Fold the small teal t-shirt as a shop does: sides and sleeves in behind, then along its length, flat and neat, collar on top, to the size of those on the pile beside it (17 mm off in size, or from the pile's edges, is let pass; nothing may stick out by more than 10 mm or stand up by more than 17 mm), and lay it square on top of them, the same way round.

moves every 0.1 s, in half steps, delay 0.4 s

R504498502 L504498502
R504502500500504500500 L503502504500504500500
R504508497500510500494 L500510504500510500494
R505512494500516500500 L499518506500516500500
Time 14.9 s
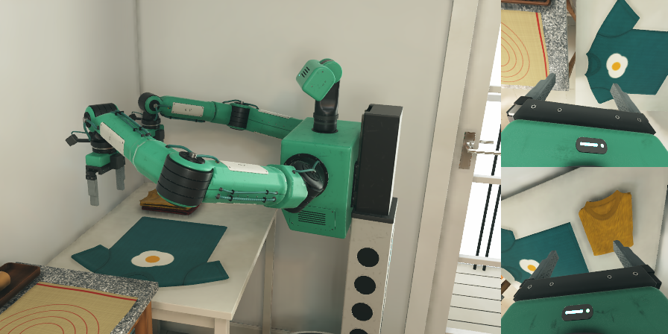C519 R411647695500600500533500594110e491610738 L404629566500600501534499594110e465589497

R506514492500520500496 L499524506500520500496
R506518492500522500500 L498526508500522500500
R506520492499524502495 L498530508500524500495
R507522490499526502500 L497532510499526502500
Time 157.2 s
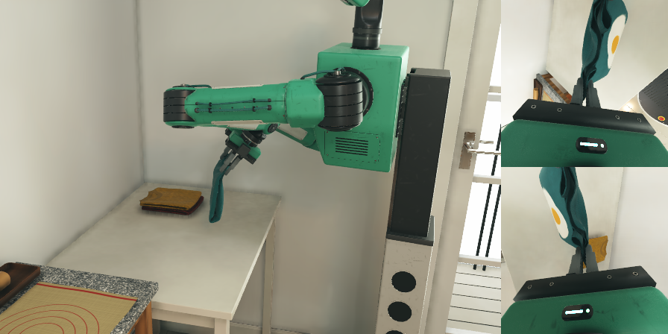C519 R478635669441581498419441497007e582631711 L479634636441581497581559504007e456566567

Re497544418
Re494540414
Re490534414
R502500496501500498500e491524435
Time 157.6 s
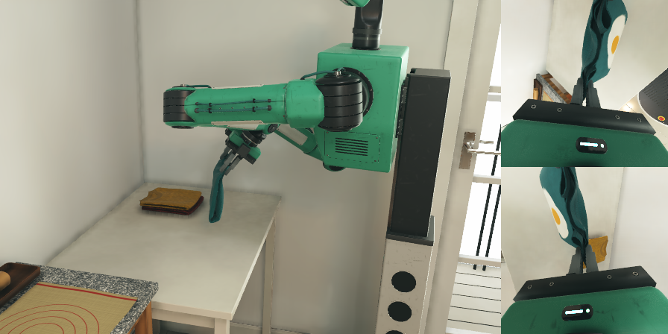C519 R478635669441581498419441497007e583640698 L479634636441581497581559504007e456566567

Re493510470
hold
hold
hold
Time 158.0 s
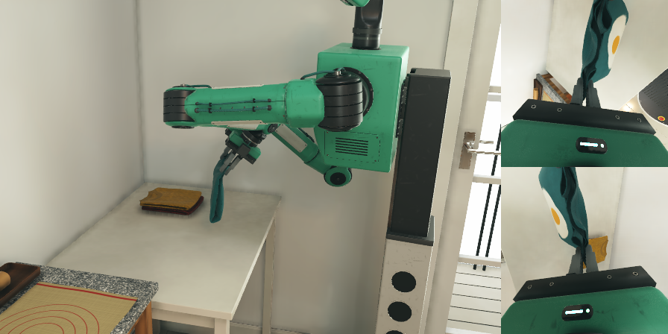C519 R478635669441581497419441497007e582647681 L479634636441581497581559504007e456566567

hold
hold
hold
B504500497
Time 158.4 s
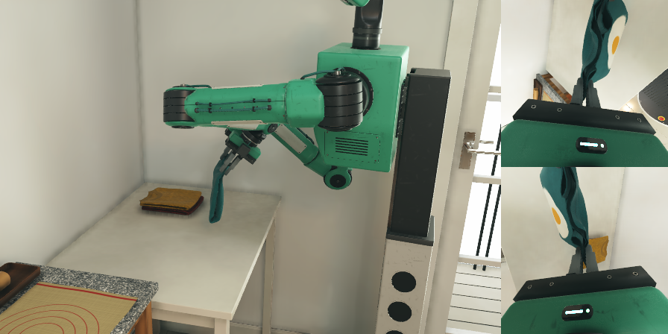C519 R478635669442581498419441497007e582648680 L479634636441581497581559504007e456566567

B513499492
B524498484
B534496478
B543495472
B550495468
B554495464
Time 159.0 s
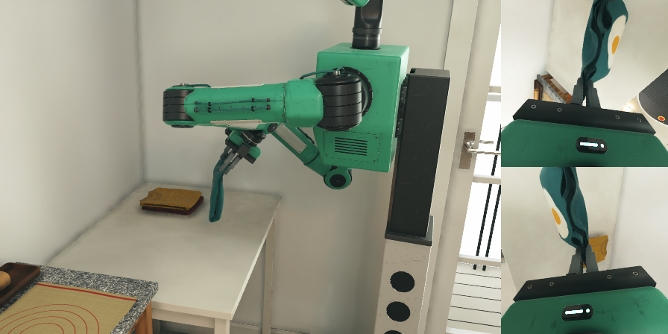C519 R477634671441581499419441498007e579648683 L478634639441580498580559502007e452566572

B555494464
B556493463
B554494465
B549495467
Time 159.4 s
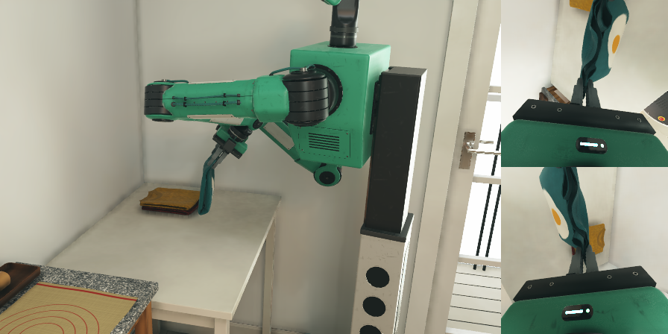C519 R467635689442581504419441505007e570648692 L465634657441581503581559496007e433566593

B542496472
R505494494 B535496477
B524497485
B513499492
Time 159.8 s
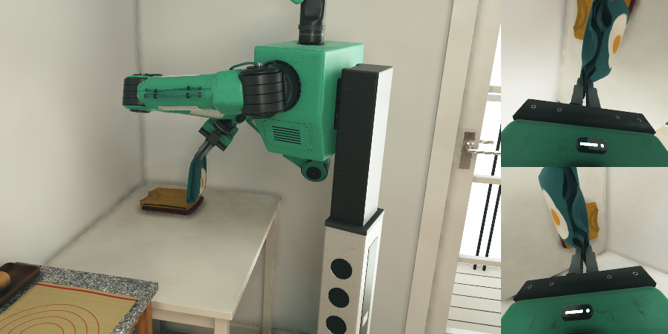C519 R459635709442581509420441513007e563648701 L454634677442581509580559488007e419566613

hold
hold
hold
hold
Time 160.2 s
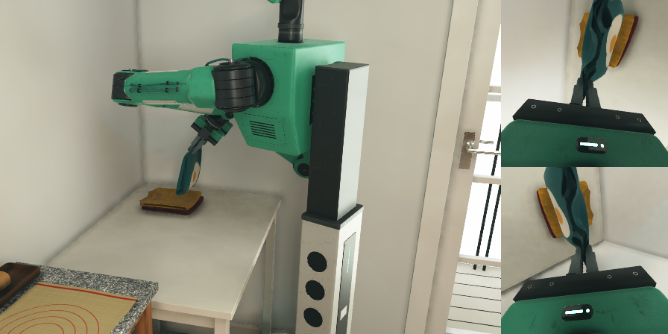C519 R454635725443581513421442518007e558648709 L447634694442581512579559482007e407566633

hold
hold
hold
hold
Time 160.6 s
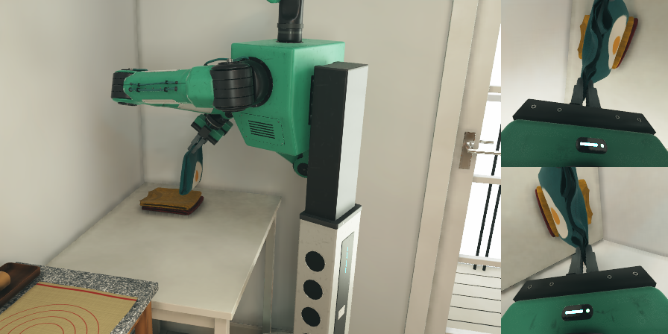C519 R455634725443581513421441518007e558648709 L447634693442581513579559483007e407566632

hold
hold
hold
hold
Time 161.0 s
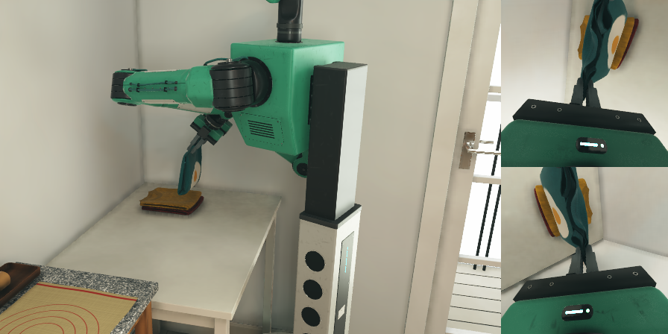C519 R454635725443581513421442518007e557648709 L447634693442581513579559482007e407566632

hold
hold
hold
R502498496499500497500 L502500496499500497500
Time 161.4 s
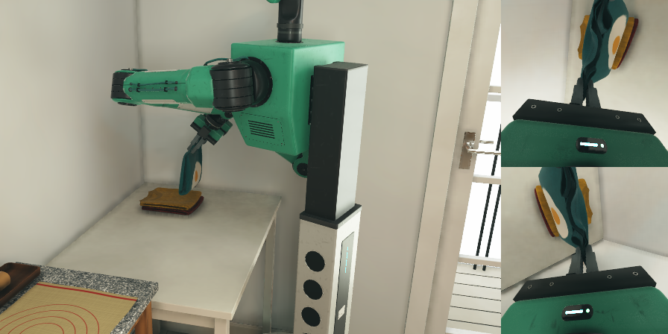C519 R454635725443581513421442518007e557648709 L447634693442581513579559482007e407566632

R504500497498500495500 L504500497498500495500
R504502497499498493500 L505502498499500493500
R505502498500498491500 L506502496500498491500
R505502498498500490500 L507504495498498490500
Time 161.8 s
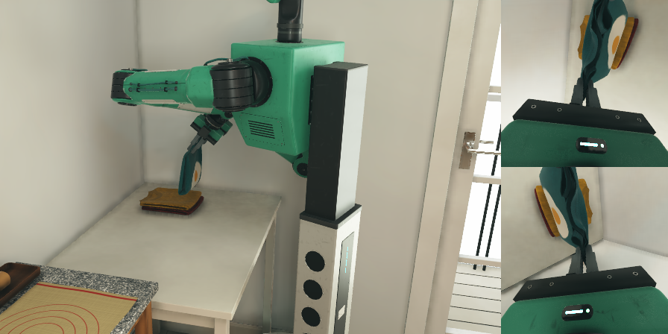C519 R454635725443581513421442518007e557648709 L447634693442581513579559482007e407566632

R506502496497500489500 L509504496497500487500
R506504496497498487500 L508504497497500487500
R508504497497498487500 L508504497497498487500
R508504497497498487500 L508504497497498487500
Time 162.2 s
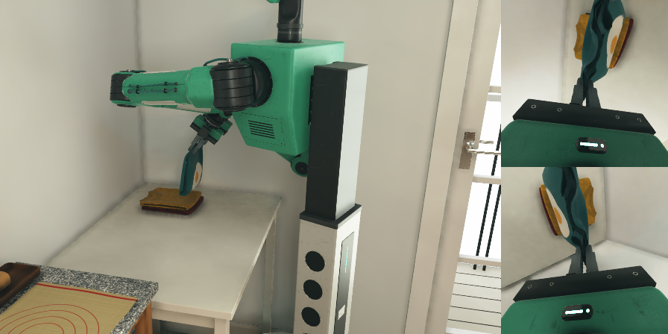C519 R455635725448584512418446518007e556647711 L448635693447584512582554483007e406567631

R508504497497498487500 L511504497497498487500
R506502496500498487500 L509504496497498487500
R506502496499498488500 L508504497499500488500
R506502496498498490500 L506504496499500488500
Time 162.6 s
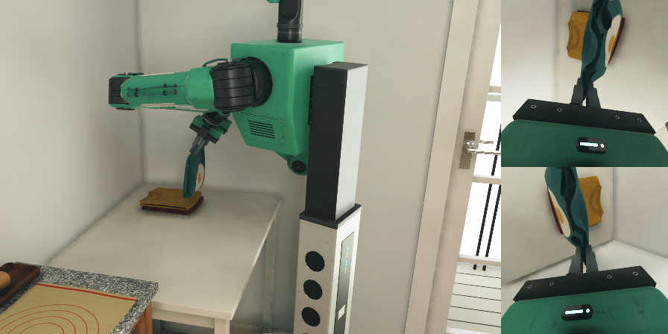C519 R456637725455589509413454519007e553646713 L450636693455589509587546482007e405569629

R505502498498500490500e492490521 L506502496498498490500
R505502498497500492500e494488529 L506502496497498492500
R505502498499500493500 L507502499499500493500
Re497492514
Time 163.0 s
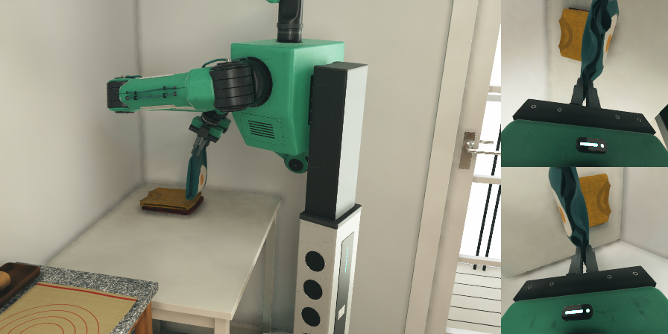C519 R458638725463593507409463518007e550645715 L451638693464593508591537482007e404572627

hold
hold
hold
hold
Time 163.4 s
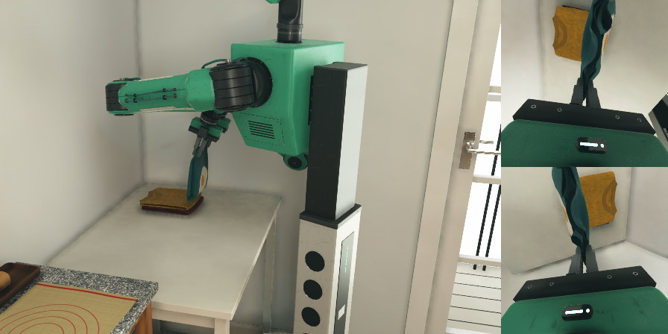C519 R458639725468595507407467518007e549643719 L452638693468595506593533482007e404573626

hold
hold
hold
hold
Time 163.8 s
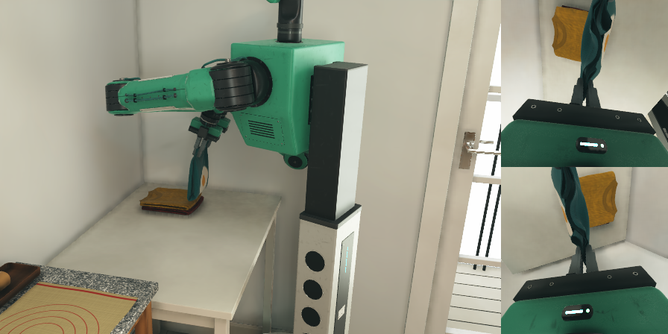C519 R458639725468594507407467518007e549643720 L452638693468595506593533482007e404573626

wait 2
R502504501e504496509 L501504498
R502510501e510492516 L501510498
R502514501499498497500e512492520 L501516498498500499500
R501516498e509492518 L501516498
R498516499e508496511 L499516497501500498500
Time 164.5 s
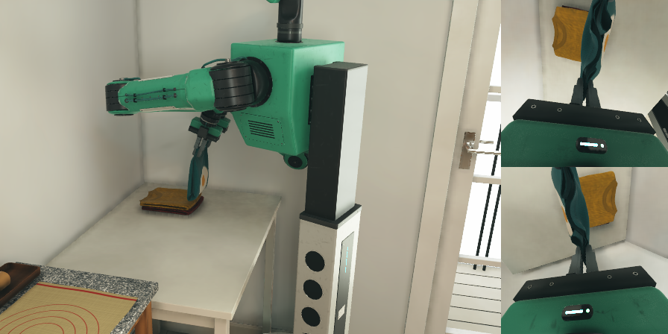C519 R458639725468594507407467518007e550643720 L452638693468595507593533482007e404573626

R497516496 L498516499501500498500
R495510497499502497500 L496512498499500497500
R494508499 L492508498500500496500
R484504501499500497500 L485504499500500496500
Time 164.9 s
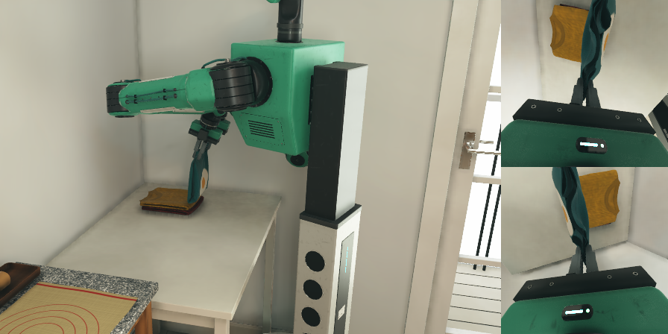C519 R458642726469595506407468517007e553641724 L452642693468595506593532482007e404575626

R477502502500498496500 L475504501500500496500
R470502502500500496500 L469502504500500496500
R464502504500500496500 L464502504500500496500
R462504503500500496500 L464504504498500495500
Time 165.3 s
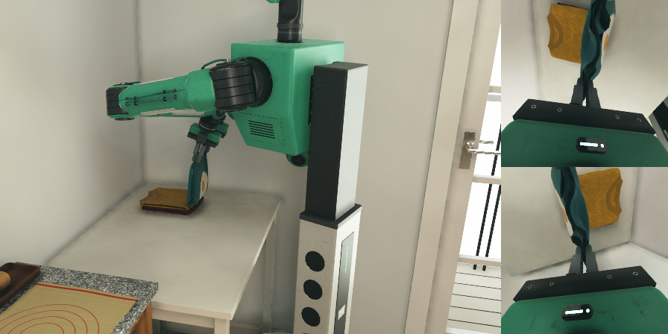C519 R457645726470595506406470518007e551641723 L451644694471595506594530482007e403576624

R464504504500500496500 L464506504
R467506503500500496500 L467506503500500496500e491492487
R469504504498500495500 L468506502499500493500e490494484
R470506502499500493500 L467506503499500493500
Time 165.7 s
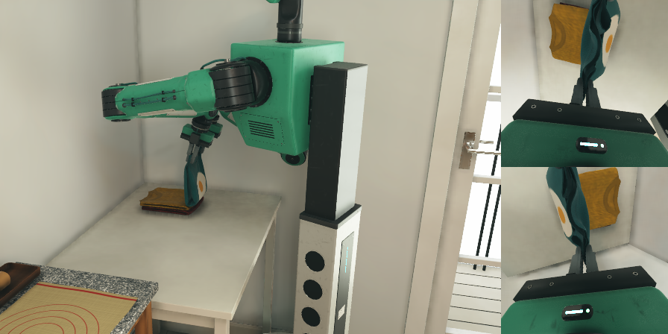C519 R451646727473596505406473518007e545640724 L445645695473596506594527482007e402576621

R470508502499500493500 L470510502499500493500
R469510504499500493500 L470510502499500493500
R469510504498500495500 L470510502499500493500
R469512504500500496500 L470512505498500495500
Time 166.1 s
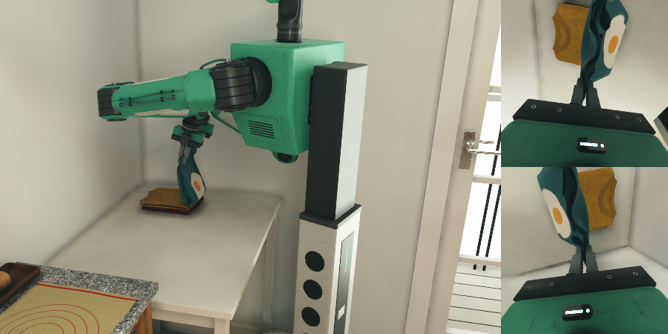C519 R444647728477597504405476518007e538638725 L437647696477597505595524482007e400575617

R471514503501500494500 L470514505498500495500
R471516503499500493500 L471516503499500493500
R471518503499500493500 L470518502499500493500
R471518503499500493500 L472520502499500493500
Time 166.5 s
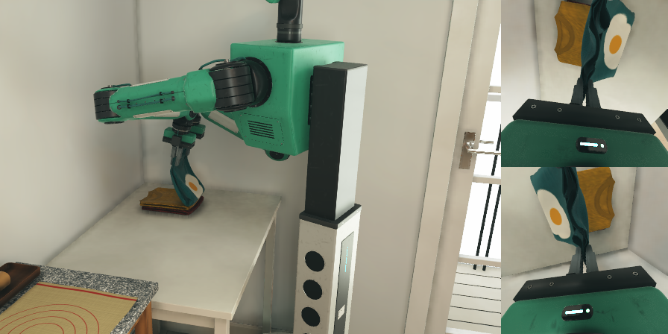C519 R436650730482598503403482519007e529635725 L430650697483598504597518481007e398577614

R475520501499500493500 L476520503501500494500
R479518503498500495500 L479520503501500494500
R483516503500500496500 L481518502498500495500
R484514501500500496500 L486514502498500495500
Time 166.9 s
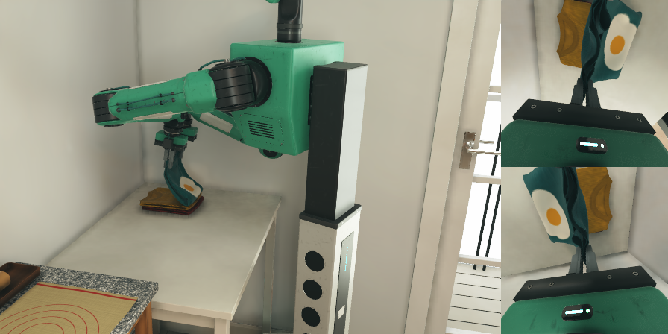C519 R429654731487599503403487519007e522633725 L423654699487599502597513481007e398579612

R487512500 L488512501
R493506501 L493506501
R500502500500500500500 L498500499
hold
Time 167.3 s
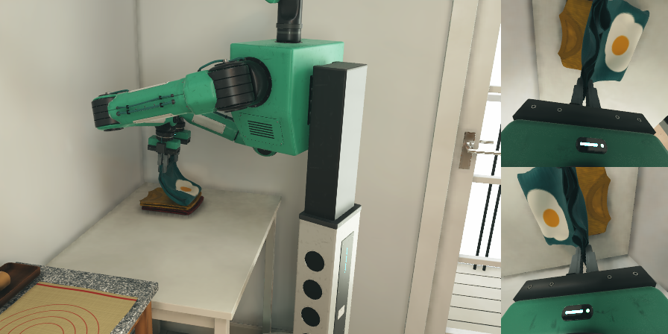C519 R425658732492600502402492519007e517631724 L418658700492600502598508481007e399581611

hold
hold
hold
hold
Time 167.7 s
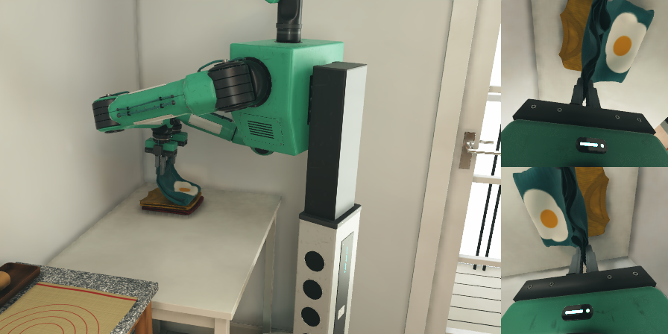C519 R423660732493600502402493519007e516630724 L417660700493600502598507481007e399582611

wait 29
R498502499499500497500 L498504499499500497500
R494506499498500495500 L496508500498500495500
R491512500499500493500 L491512500499500493500
R488514501500500491500 L488516501498500490500
R487518500498500490500 L487518500498500490500
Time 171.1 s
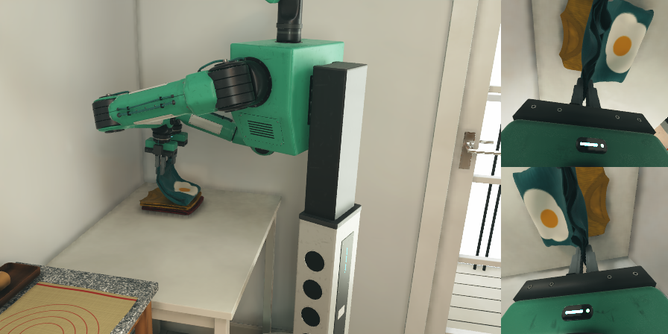C519 R423660732493600501402493519007e516630724 L417660700493600501598507481007e399582611

R487520500498500490500 L488520501499500488500
R487522503499500488500 L488522501499500488500
R487522500497500487500 L488524501497500487500
R487524500497500487500 L487526500497500487500e512514513
